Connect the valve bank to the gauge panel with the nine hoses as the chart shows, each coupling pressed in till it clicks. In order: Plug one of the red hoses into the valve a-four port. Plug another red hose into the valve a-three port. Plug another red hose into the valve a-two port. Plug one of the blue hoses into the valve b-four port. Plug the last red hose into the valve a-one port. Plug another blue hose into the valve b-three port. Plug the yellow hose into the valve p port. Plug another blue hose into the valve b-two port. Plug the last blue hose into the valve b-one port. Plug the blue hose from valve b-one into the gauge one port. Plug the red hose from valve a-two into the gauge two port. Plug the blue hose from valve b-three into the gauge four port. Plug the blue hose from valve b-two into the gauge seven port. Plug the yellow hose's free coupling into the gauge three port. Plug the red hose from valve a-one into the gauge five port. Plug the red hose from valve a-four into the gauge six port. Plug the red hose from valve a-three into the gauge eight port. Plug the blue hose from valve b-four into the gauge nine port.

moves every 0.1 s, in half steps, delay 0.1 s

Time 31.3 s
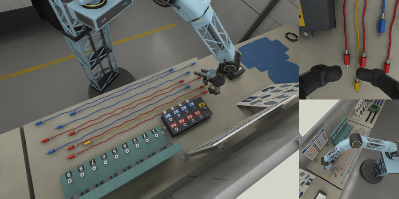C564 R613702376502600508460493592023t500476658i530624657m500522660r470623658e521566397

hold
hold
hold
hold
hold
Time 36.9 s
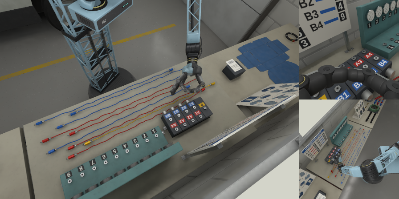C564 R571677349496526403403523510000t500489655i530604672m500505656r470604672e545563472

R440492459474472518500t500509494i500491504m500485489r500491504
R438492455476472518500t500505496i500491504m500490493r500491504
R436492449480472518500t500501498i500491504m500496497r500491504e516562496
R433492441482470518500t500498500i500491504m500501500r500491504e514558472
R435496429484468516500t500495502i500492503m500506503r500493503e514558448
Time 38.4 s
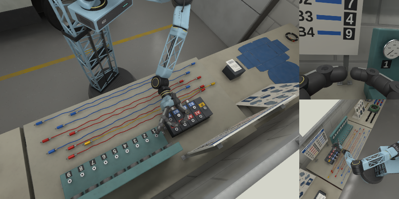C564 R554684303537502407407500463002t500485658i530624657m500511660r470624657e549600446

Rt500503500
Rt500503500m500498500
Rt500504500
Rt500507496i500499501m500487492r500497502
R500500502t500510493i500497503m500481487r500495504
R494498518t500504495i500498502m500489491r500497503
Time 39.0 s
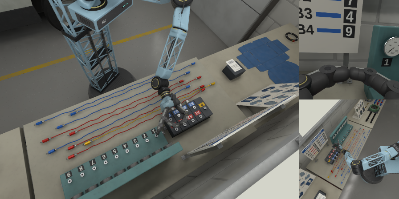C564 R554685303537502407407500463000t500490657i530624658m500507660r470621659e549600445

R484496540t500493500i500500499m500505498r500501499
R475494568t500486502i500502498m500515501r500504497
R467492586t500486503i500503497m500516502e508474556
R465486590506504500500t500490501
R465482584514510498500
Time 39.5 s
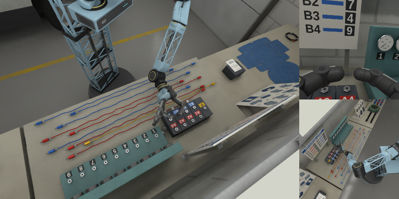C564 R548683320536504407407500464021t500477658i530622660m500521660r470625657e551594456

R475480568522514494500t500499500i500504496m500501500
R482480556528518488500
R494482544532520484500
R504484542532520480500t500501500i500503497m500499500
R516486542532518480500
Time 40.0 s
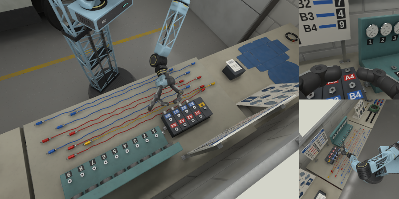C564 R545679334525522406404517479024t500476658i530622660m500522660r470625657e547569463

R524490538532518478500i500503497
R530492534532516478500
R534494532532516478500
R536496532532516480500i500503497
R538496530534516480500
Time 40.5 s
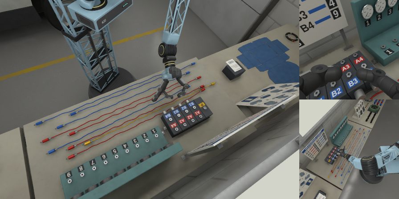C564 R552678343518543411408538500022t500476658i530620661m500522660r470625657e539548462

R540498528534516480500
R540498526534516480500i500503497
R540500528534516482500
R542500528534516482500i500503497
R542500526534516484500i500503497
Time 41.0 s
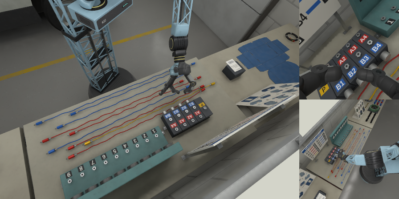C564 R562678351515563424417550525022t500476658i530618662m500522660r470625657e531535459

R542502526534516486500i500503497
R540502524530514488500i500503497e504506536
R536502522526510490500i500504497e523532566
R532502518524510490500e539562596
R538502522526510490500e545580602
